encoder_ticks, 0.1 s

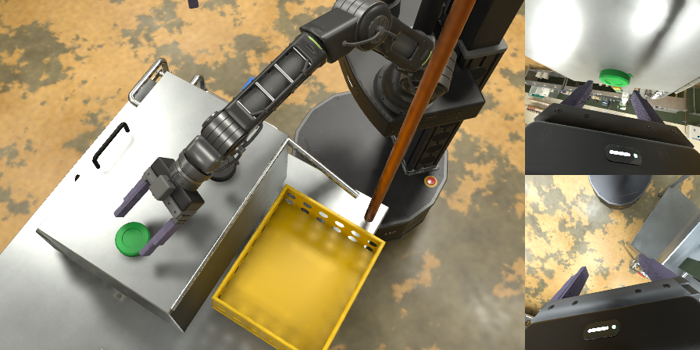R joints -17 24 -11 78 -16 81 11, 549 -198 1067, 0 0 -100, 0 100 0, 110. L joints -28 40 -67 71 37 25 -20, 759 455 1152, 77 32 -55, -38 92 0, 84. Torso joints 538. Camera 593 862 2167, -8 -41 -91, -97 23 -1
1849,2325,1926,2939,1869,2966,2168,110,1724,2507,1282,2856,2468,2329,1816,84,538

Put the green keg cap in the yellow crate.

1849,2325,1926,2940,1869,2966,2169,110,1760,2522,1317,2847,2482,2303,1802,76,538
